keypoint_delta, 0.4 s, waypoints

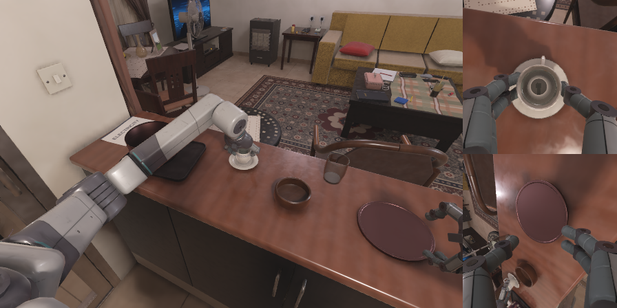R 417 458 268, 9 81 58, -13 58 -80, 61, tips 0 -39 146, 12 39 147, -12 39 147. L 30 533 654, 18 86 47, 94 0 -35, 46, tips 0 32 145, 12 -32 146, -12 -31 147. Camera 1514, -2 64 77, 100 3 0

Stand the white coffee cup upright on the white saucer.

R500500500501497504500503497t500499500i500501500m500500500 L500503500505500499496500501t500503500i500497500m500497500
